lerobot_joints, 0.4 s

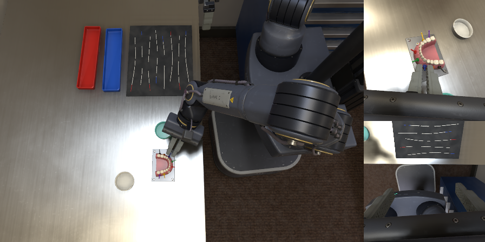R joints -53 7 -23 91 -15 93 30, 355 -131 292, 0 0 -100, 0 -100 0, 110. L joints -21 37 1 116 -82 58 -30, 476 193 41, 42 51 -75, 87 -45 19, 7. Torso joints 473. Camera 461 345 860, -3 -29 -96, -99 10 0
{"right_j1.pos": -52.9, "right_j2.pos": 6.7, "right_j3.pos": -23.3, "right_j4.pos": 91.1, "right_j5.pos": -14.8, "right_j6.pos": 92.8, "right_j7.pos": 30.1, "right_grip.pos": 100, "left_j1.pos": -20.7, "left_j2.pos": 37.0, "left_j3.pos": 1.0, "left_j4.pos": 116.3, "left_j5.pos": -81.8, "left_j6.pos": 58.4, "left_j7.pos": -30.1, "left_grip.pos": 7, "t1.pos": 473.3}

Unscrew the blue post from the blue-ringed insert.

{"right_j1.pos": -53.0, "right_j2.pos": 6.7, "right_j3.pos": -23.3, "right_j4.pos": 91.1, "right_j5.pos": -14.8, "right_j6.pos": 92.9, "right_j7.pos": 30.1, "right_grip.pos": 100, "left_j1.pos": -19.2, "left_j2.pos": 37.2, "left_j3.pos": 2.9, "left_j4.pos": 116.1, "left_j5.pos": -82.5, "left_j6.pos": 59.5, "left_j7.pos": -80.7, "left_grip.pos": 8, "t1.pos": 473.4}
